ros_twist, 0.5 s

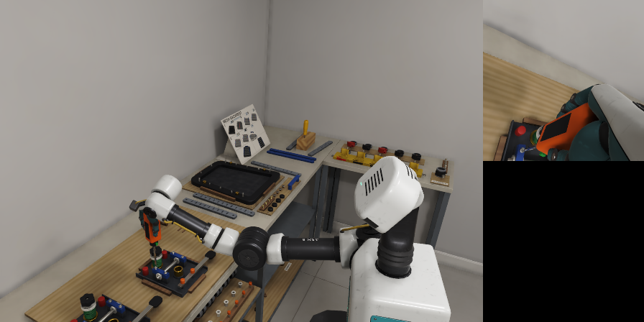R 735 -262 1028, 0 0 -100, 85 -52 0, 36, tips 14 21 124, 22 71 125, 4 72 126, -13 71 120, -27 69 109. Base. Camera 153 659 1773, 25 -87 -42, -96 -29 2

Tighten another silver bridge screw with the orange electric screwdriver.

twist: {linear: {x: 0.005, y: 0.004, z: 0.005}, angular: {x: 0.07, y: 0.06, z: -0.01}}
gripper: {position: 0.021}
thumb: {thumb_x: 0.000, thumb_y: 0.000, thumb_z: 0.000}
index: {index_x: 0.000, index_y: 0.000, index_z: 0.000}
middle: {middle_x: 0.000, middle_y: 0.000, middle_z: 0.000}
ring: {ring_x: 0.000, ring_y: 0.000, ring_z: 0.000}
little: {little_x: 0.000, little_y: 0.000, little_z: 0.000}
cmd_vel: {linear: {x: 0.000, y: 0.000}, angular: {z: 0.000}}
